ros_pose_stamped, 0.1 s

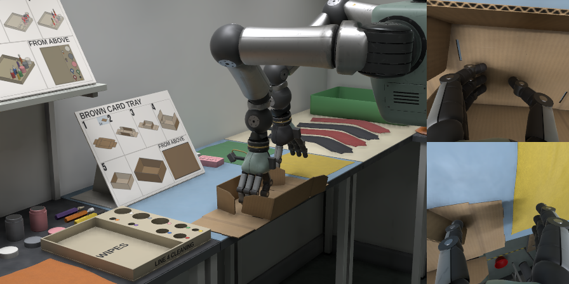R 507 -230 56, -1 -27 -96, -7 -96 27, 126, tips 0 -76 145, 23 74 146, 0 74 147, -23 74 147. L 470 43 21, 0 3 -100, -8 -100 -3, 39, tips 0 28 145, 23 -28 147, 0 -28 146, -23 -28 147. Base. Camera -358 1613 646, 51 -82 -25, -85 -52 -1
right_pose: {position: {x: 0.5072, y: -0.2298, z: 0.0559}, orientation: {x: 0.990, y: -0.036, z: -0.002, w: 0.138}}
right_gripper: {position: 0.1261}
right_thumb: {thumb_x: 0.0000, thumb_y: -0.0758, thumb_z: 0.1450}
right_index: {index_x: 0.0230, index_y: 0.0742, index_z: 0.1460}
right_middle: {middle_x: 0.0000, middle_y: 0.0737, middle_z: 0.1467}
right_ring: {ring_x: -0.0230, ring_y: 0.0736, ring_z: 0.1467}
left_pose: {position: {x: 0.4695, y: 0.0433, z: 0.0210}, orientation: {x: -0.999, y: 0.038, z: 0.002, w: 0.013}}
left_gripper: {position: 0.0389}
left_thumb: {thumb_x: 0.0000, thumb_y: 0.0284, thumb_z: 0.1446}
left_index: {index_x: 0.0230, index_y: -0.0283, index_z: 0.1465}
left_middle: {middle_x: 0.0000, middle_y: -0.0283, middle_z: 0.1465}
left_ring: {ring_x: -0.0230, ring_y: -0.0283, ring_z: 0.1465}
base: {forward: 0.0000, left: 0.0000, turn_left: 0.000}

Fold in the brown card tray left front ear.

right_pose: {position: {x: 0.4995, y: -0.2178, z: 0.0570}, orientation: {x: 0.990, y: -0.035, z: -0.003, w: 0.138}}
right_thumb: {thumb_x: 0.0000, thumb_y: -0.0763, thumb_z: 0.1448}
right_index: {index_x: 0.0230, index_y: 0.0745, index_z: 0.1457}
right_middle: {middle_x: 0.0000, middle_y: 0.0741, middle_z: 0.1470}
right_ring: {ring_x: -0.0230, ring_y: 0.0737, ring_z: 0.1467}
left_pose: {position: {x: 0.4691, y: 0.0443, z: 0.0143}, orientation: {x: -0.999, y: 0.037, z: 0.004, w: 0.022}}
left_gripper: {position: 0.0473}
left_thumb: {thumb_x: 0.0000, thumb_y: 0.0374, thumb_z: 0.1466}
left_index: {index_x: 0.0230, index_y: -0.0284, index_z: 0.1465}
left_middle: {middle_x: 0.0000, middle_y: -0.0284, middle_z: 0.1465}
left_ring: {ring_x: -0.0230, ring_y: -0.0284, ring_z: 0.1465}
